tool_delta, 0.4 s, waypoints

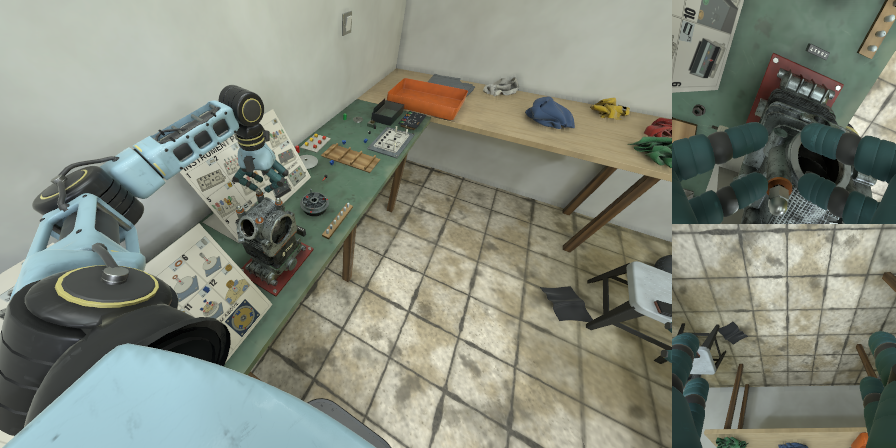R 482 329 57, 17 94 29, -85 0 52, 112, tips 19 -66 131, 19 66 131, -19 66 131, -19 -66 131. L -192 444 514, 0 100 -1, 99 0 -14, 18, tips 19 17 109, 19 -17 109, -19 -18 109, -19 17 109. Base. Head 31 49. Camera 1465, 0 75 66, 100 0 0

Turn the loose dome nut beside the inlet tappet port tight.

R501500499500500500500t500500500i500500500m500500500r500500500 L482489499500501500499t500500500i500500500m500502500r500500500 B500500500
